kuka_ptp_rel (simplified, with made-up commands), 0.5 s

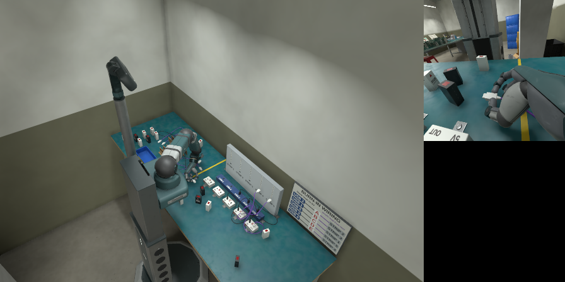R joints -43 94 57 88 -117, 334 207 27, -3 -76 -64, -100 4 0, 4, tips 17 34 106, 22 59 108, 6 45 63. Torso joints 819. Base. Camera -353 -1048 1617, 42 64 -65, 84 -55 1

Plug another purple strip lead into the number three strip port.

PTP_REL {A1 0.02, A2 -3.90, A3 5.58, A4 -3.88, A5 0.12}
GRIP(0.0)
SET_thumb({thumb_x 1.3, thumb_y 1.0, thumb_z -0.5})
